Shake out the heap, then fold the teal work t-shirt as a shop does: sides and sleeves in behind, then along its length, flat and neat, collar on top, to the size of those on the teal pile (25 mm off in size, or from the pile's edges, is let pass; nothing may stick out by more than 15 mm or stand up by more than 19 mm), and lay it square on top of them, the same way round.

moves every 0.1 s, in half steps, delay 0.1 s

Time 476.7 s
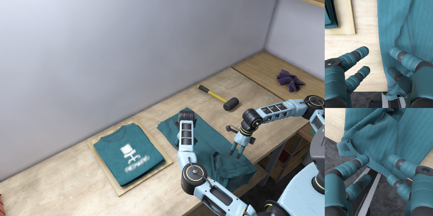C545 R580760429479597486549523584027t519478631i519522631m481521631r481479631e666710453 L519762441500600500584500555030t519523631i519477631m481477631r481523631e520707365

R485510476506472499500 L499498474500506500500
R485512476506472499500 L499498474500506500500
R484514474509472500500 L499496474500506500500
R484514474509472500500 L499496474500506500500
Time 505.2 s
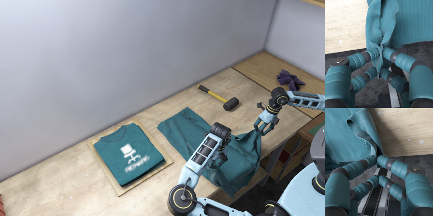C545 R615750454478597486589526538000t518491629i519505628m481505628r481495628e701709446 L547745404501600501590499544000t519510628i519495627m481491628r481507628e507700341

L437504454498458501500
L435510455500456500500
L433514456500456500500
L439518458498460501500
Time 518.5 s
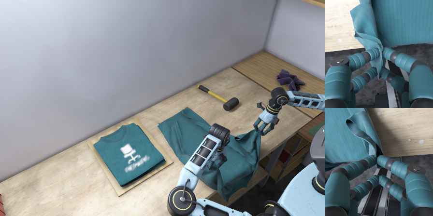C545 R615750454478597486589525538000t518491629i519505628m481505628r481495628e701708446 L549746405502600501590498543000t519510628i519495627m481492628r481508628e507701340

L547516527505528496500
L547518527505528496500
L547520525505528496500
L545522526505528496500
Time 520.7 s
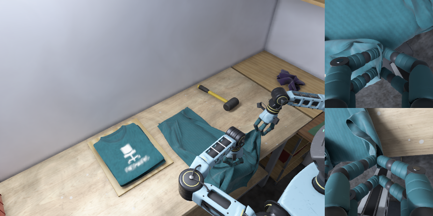C545 R615750454478597486589526538000t518491629i519505628m481505628r481495628e701708446 L575767422512599508599489486000t519510628i519495627m481492628r481508628e517711361

hold
hold
hold
hold
L500500496
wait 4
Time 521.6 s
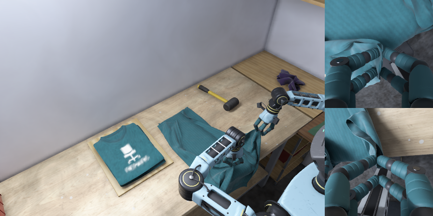C545 R615750454478597486589526538000t518491629i519505628m481505628r481495628e701708446 L575767422512599508598489486000t519510628i519495627m481492628r481508628e517711361

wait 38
L502500499
L504500500501502502500
L511504499501506502500
L515508500501510502500
L521512502499512503500
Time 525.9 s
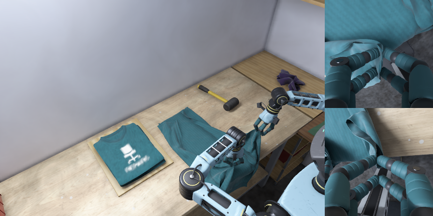C545 R615750454478597486589526538000t518491629i519505628m481505628r481495628e701708446 L576767422511599508598490484000t519510628i519495627m481492628r481508628e517711362

L521514502499512503500
L519516502499512503500
L517518503502512504500
L514520502502512504500
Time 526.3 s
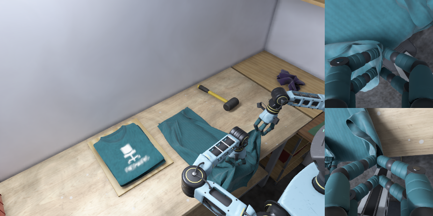C545 R615750454478597486589526538000t518491629i519505628m481505628r481495628e701708446 L580770423510599506597492477000t519510628i519495627m481492628r481508628e520712365

L512520503502512504500
L512524503499508503500
L511526504499506503500
L510530502499504503500
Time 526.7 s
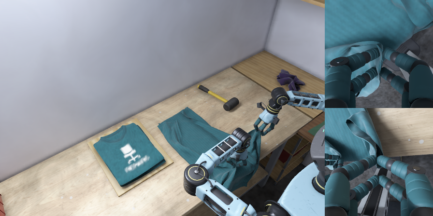C545 R615750454478597486589526538000t518491629i519505628m481505628r481495628e701708446 L582774424508599506596494471000t519510628i519495627m481492628r481508628e522713367

L508532503499504503500
L506534504499504503500
L505534502499504503500
L503530501
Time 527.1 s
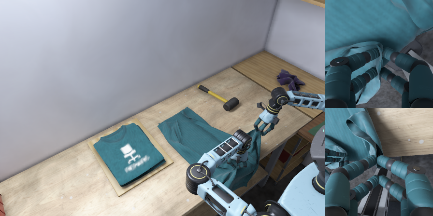C545 R615750454478597486589526538000t518491629i519505628m481505628r481495628e701708446 L583779425507600504595495469000t519510628i519495627m481492628r481508628e524716369

L502520499
L502510499
L501504497
hold
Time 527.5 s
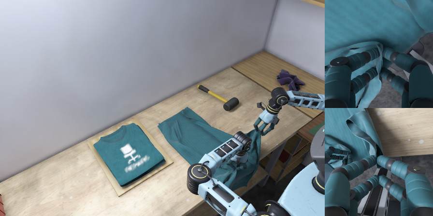C545 R615750454478597486589526538000t518491629i519505628m481505628r481495628e701708446 L584783425506600504595495468000t519510628i519495627m481492628r481508628e525717370

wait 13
L499500498
L499502498
L499504498
L499506498
L497506499499500503500
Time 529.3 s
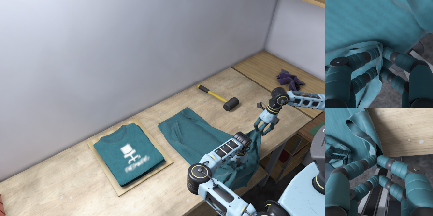C545 R615750454478597486589526538000t518491629i519505628m481505628r481495628e701708446 L584783425506600504595495468000t519510628i519495627m481492628r481508628e525718370

L497506499
hold
L499502498500500500500
L501500497t500484493i500521488m500524486r500477486
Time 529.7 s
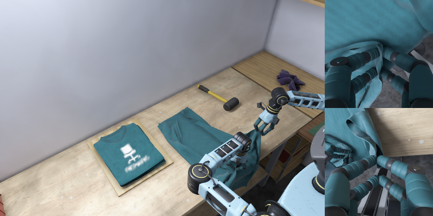C545 R615750454478597486589526538000t518491629i519505628m481505628r481495628e701708446 L583784426505600504595496468000t519510628i519495627m481492628r481508628e526718371

L503500497t500488495i500516492m500519490r500482490
Lt500489496i500514493m500517492r500484492
L505500496t500493498i500509496m500511495r500489495
L506500495t500503500i500496501m500498500r500502500
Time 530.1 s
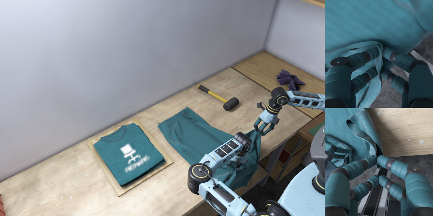C545 R615750454478597486589526538000t518491629i519505628m481505628r481495628e701708446 L584785425505600504595496468000t519510629i519494627m481492628r481508628e526718371

L506500495t500509502i500487503m500489502r500511502
L506498495t500511503i500485504m500487503r500513503
L508498494t500509502i500487503r500512503
L510498493t500504500i500494501r500506501
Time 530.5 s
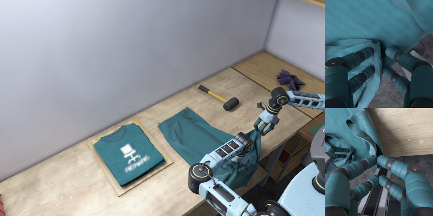C545 R615750454478597486589526538000t518491629i519505628m481505628r481495628e701708446 L585785425505600503595496468020t519519631i519483630m481483630r481517630e527718371

L515496493t500501500m500498500
L516496492
L516494492
L512492492
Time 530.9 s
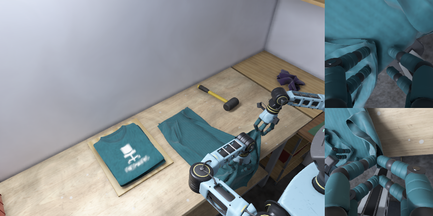C545 R615750454478597486589526538000t518491629i519505628m481505628r481495628e701708446 L587784424505600504595496468026t519521631i519479631m481479631r481521631e527718372

L506486495
L503480497
L501470497
L499462498
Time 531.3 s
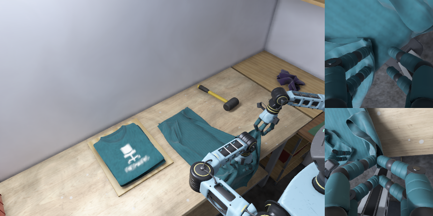C545 R615750454478597486589526538000t518491629i519505628m481505628r481495628e701708446 L588782424505600504595496468026t519521631i519479631m481479631r481521631e528717372

L497460499
L497464497
L494472496498496501500
L492478497498492501500
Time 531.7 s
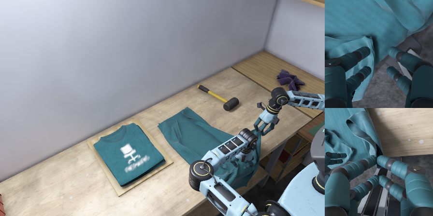C545 R615750454478597486589526538000t518491629i519505628m481505628r481495628e701708446 L588776424505600504595496468026t519521631i519479631m481479631r481521631e527715372

L485484496499488503500
L475488494497484503500
L465490490497484503500e482486484
L457492489497484503500
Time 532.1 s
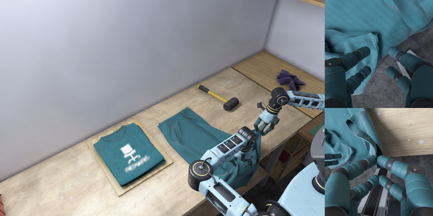C545 R615751454478597486589526538000t518491629i519505628m481505628r481495628e701708446 L585773424504600503597497475026t519521631i519479631m481479631r481521631e526713371

L448492487497484503500
L441492485497484503500
L435494484497484503500
L433496484497484503500
